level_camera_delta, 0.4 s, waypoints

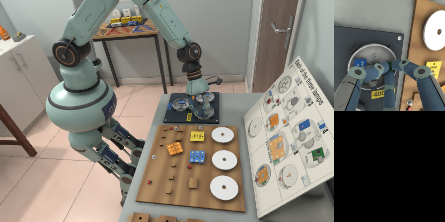R 70 585 713, 14 92 -36, -56 -22 -79, 7, tips 0 -9 147, 12 6 148, -10 6 147. Base. Camera 617, -9 61 79, 99 14 0

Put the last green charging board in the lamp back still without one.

R500501500500500500506t500494500i501502499m497502499 B500500500
